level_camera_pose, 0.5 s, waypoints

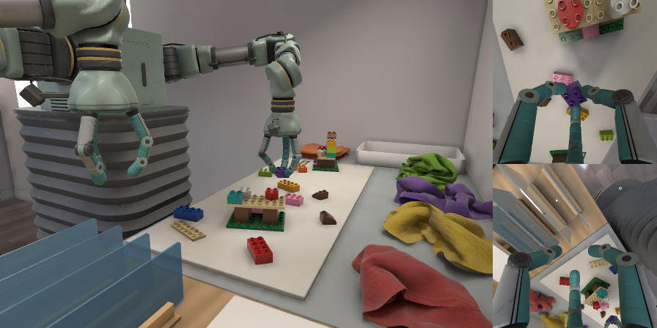R -211 127 477, 0 100 0, 13 0 99, 47, tips 0 -31 146, 28 16 146, -27 16 147. L 93 211 801, 1 100 1, -99 1 -16, 28, tips 0 20 144, 21 -10 146, -20 -10 146. Base. Camera 317, 0 24 97, 100 0 0
R447532369500600500513500599047t500500500i500500500m500500500 L523553450501600501401501484028t500500500i500500500m500500500 B500500500

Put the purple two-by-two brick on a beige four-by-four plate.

R447532369500600501513499599047i499500500 L518551422502600500400502509013t500490495i479508490m520508490 B500499500
